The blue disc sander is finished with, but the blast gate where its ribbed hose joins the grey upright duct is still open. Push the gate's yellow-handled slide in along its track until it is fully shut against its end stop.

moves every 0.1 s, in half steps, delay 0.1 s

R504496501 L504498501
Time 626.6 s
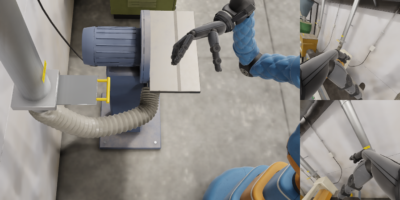C564 R541711379485535407401489511096t517487622i529606624m506607625r482607621e602770416 L607710255422549538546504589096t517513622i529394624m506393625r482393621e697739215

R500502502504500501500
R496510501511502503500
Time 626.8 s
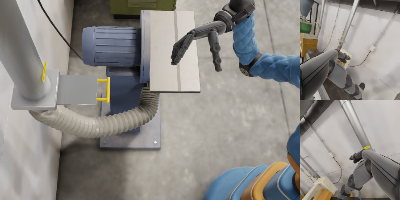C564 R541711379485535408401489511096t517487622i529606624m506607625r482607621e602770416 L607710255422549538546504589096t517513622i529394624m506393625r482393621e697739215

R490520502517504504500
R484526504522506505500
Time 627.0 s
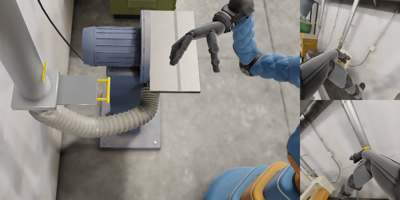C564 R540713379484540410402487512096t517487622i529606624m506607625r482607621e603770417 L607710255422549538546504589096t517513622i529394624m506393625r482393621e697739215

R481532505526506506500
R478538503531506507500
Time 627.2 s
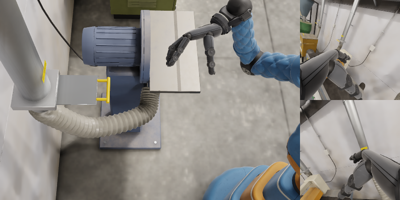C564 R537717380481548414402485513096t517487622i529606623m506607625r482607621e604769417 L607710255422549538546504589096t517513622i529394624m506393625r482393621e697739215

R478540503532508507500
R478538503532508507500
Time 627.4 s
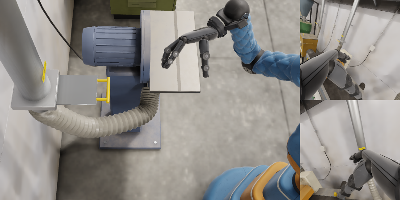C564 R534723380478558421403481513096t517487622i529606623m506607625r482607621e605769419 L607710255422549538546504589096t517513622i529394624m506393625r482393621e697739215

R476540504532508507500
R476540504533508508500
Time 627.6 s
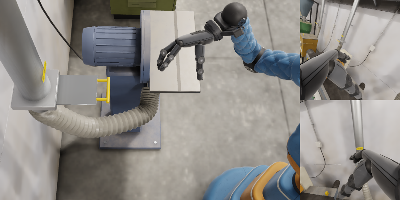C564 R531728381475567430404477513096t517487622i529606623m506607625r482607621e606769420 L607710255422549538546504589096t517513622i529394624m506393625r482393621e697739215

R478540503533506508500
R478542503532506507500
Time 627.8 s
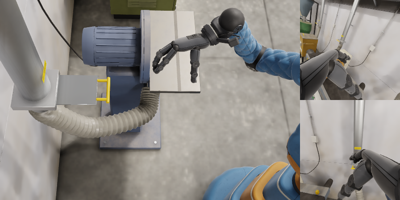C564 R528733382471574440405473512096t517487622i529606623m506607625r482607621e607768421 L607710255422549538546504589096t517513622i529394624m506393625r482393621e697739215

R476542504532508507500
R476540502533508508500
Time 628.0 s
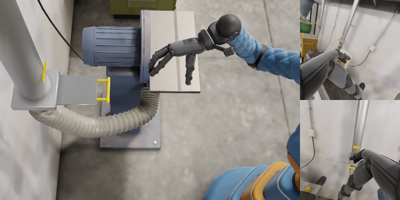C564 R525737382469579448405470511096t517487622i529606623m506607625r482607621e609768422 L607710255422549538546504589096t517513622i529394624m506393625r482393621e697739215

R476542502533508508500
R478542501532508507500
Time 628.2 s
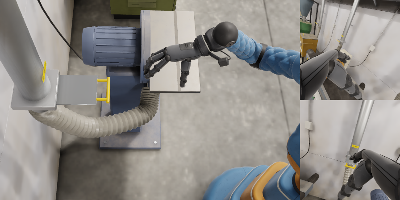C564 R521743383464585462407465510096t517487622i529606623m506607625r482607621e610768423 L607710255422549538546504589096t517513622i529394624m506393625r482393621e697739215

R478542501532506507500
R476542504532506507500
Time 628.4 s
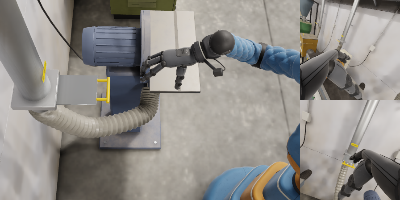C564 R518749384462589474408462508096t517487622i529606623m506607625r482607621e610767423 L607710255422549538546504589096t517513622i529394624m506393625r482393621e697739215

R478538503531506507500
R482532502526506506500
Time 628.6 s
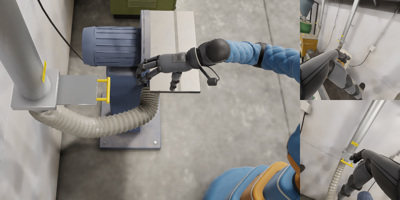C564 R515754385459590487409460505096t517487622i529606623m506607625r482607621e610767424 L607710255422549538546504589096t517513622i529394624m506393625r482393621e697739215

R488526501520506505500
R492516500514504505500
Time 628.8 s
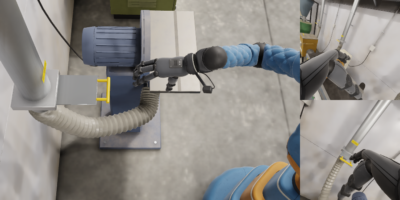C564 R513758385457590496410457503096t517487622i529606623m506607625r482607621e610767424 L607710255422549538546504589096t517513622i529394624m506393625r482393621e697739215

R498506500
R502500501502500500500
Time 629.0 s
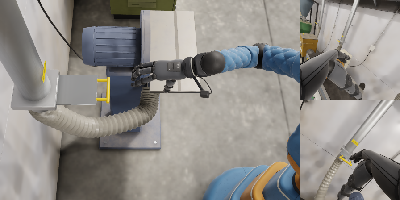C564 R511759385456590500410456502096t517487622i529606623m506607625r482607621e610767423 L607710255422549538546504589096t517513622i529394624m506393625r482393621e697739215

hold
hold
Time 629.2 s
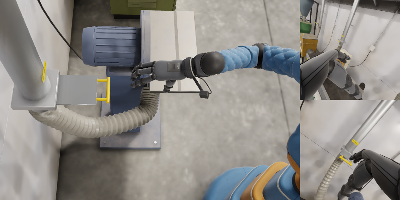C564 R511760386456590501410456502096t517487622i529606623m506607625r482607621e610767423 L607710255422549538546504589096t517513622i529394624m506393625r482393621e697739215

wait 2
R504494501
R506494501
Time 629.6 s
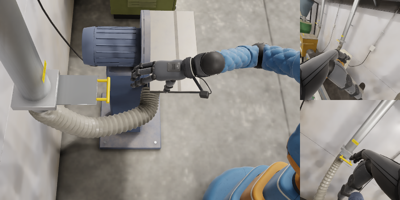C564 R511760386457590501410456502096t517487622i529606623m506607625r482607621e610767423 L607710255422549538546504589096t517513622i529394624m506393625r482393621e697739215

hold
hold
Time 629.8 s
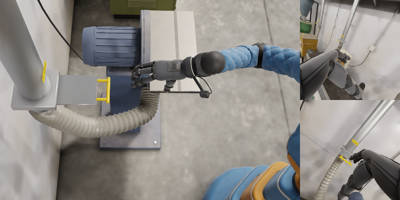C564 R512759386456590501410456502096t517487622i529606623m506607625r482607621e610767423 L607710255422549538546504589096t517513622i529394624m506393625r482393621e697739215

hold
R500516498
R492538494
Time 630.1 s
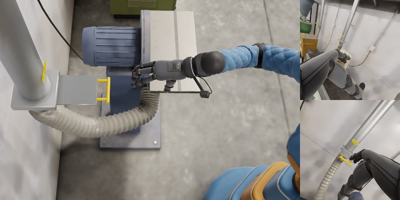C564 R512759386456590501410456502096t517487622i529606623m506607625r482607621e610767423 L607710255422549538546504589096t517513622i529394624m506393625r482393621e697739215

R484552492500500498500
R475560492e499510488
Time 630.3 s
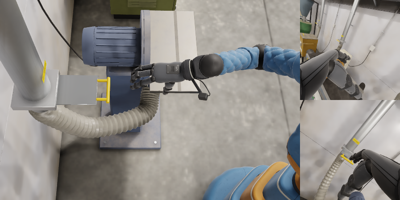C564 R510764385457590501410457502096t517487622i529606623m506607625r482607621e611769422 L607710255422549538546504589096t517513622i529394624m506393625r482393621e697739215

R463558491500500498500
R454548490
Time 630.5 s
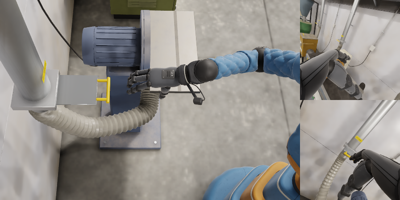C564 R507771384458591501409458502096t517487622i529606623m506607625r482607621e611770421 L607710255422549538546504589096t517513622i529394624m506393625r482393621e697739215

R451530493500500500500
R452514497
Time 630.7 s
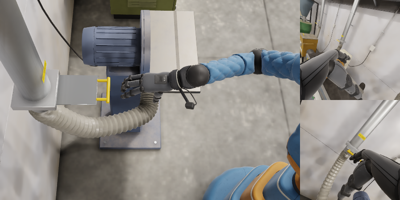C564 R502777383458591501409458502096t517487622i529606623m506607625r482607621e608771419 L607710255422549538546504589096t517513622i529394624m506393625r482393621e697739215

R456502498500500500500
R465498498
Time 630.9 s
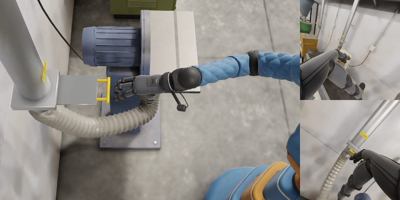C564 R496779383459591501409459502096t517487622i529606623m506607625r482607621e604770417 L607710255422549538546504589096t517513622i529394624m506393625r482393621e697739215

R465494500
R461496499
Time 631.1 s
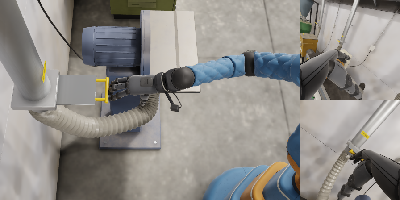C564 R491780383459591501409459502096t517487622i529606623m506605625r482607621e600769416 L607710255422549538546504589096t517513622i529394624m506393625r482393621e697739215

R454496499m500503499
R448496498m500504499 L502498500
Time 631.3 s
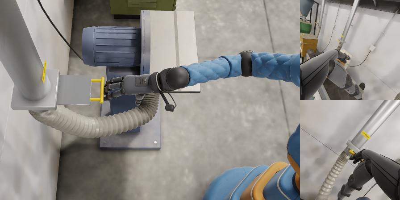C564 R487779383459591501409459502096t517487622i529606623m506604625r482607621e597768415 L608710255422549538546504589096t517513622i529394624m506393625r482393621e697739215

R444496499m500505499
R446494499
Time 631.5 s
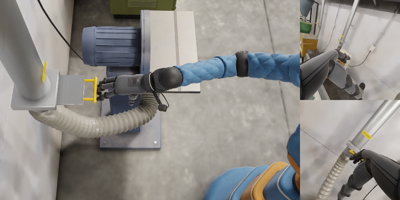C564 R481780382459591501409459502096t517487622i529606623m506605625r482607621e592766413 L607710255422549538546504589096t517513622i529394624m506393625r482393621e697739215

R454494499m500505499
R463494501
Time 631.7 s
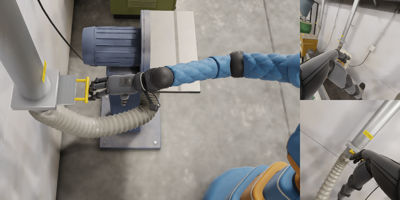C564 R474780382459591501409459502096t517487622i529606623m506605625r482607621e587764411 L607710255422549538546504589096t517513622i529394624m506393625r482393621e697739215

R471494501m500505499
R477494499
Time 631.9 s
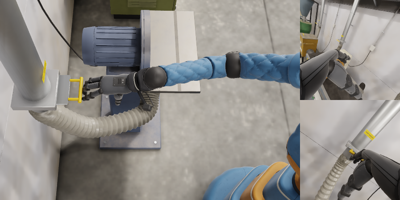C564 R470780382459591501409459502096t517487622i529606623m506606625r482607621e583762410 L607710255422549538546504589096t517513622i529394624m506393625r482393621e697739215

R484496500m500507498
R484494500m500511497
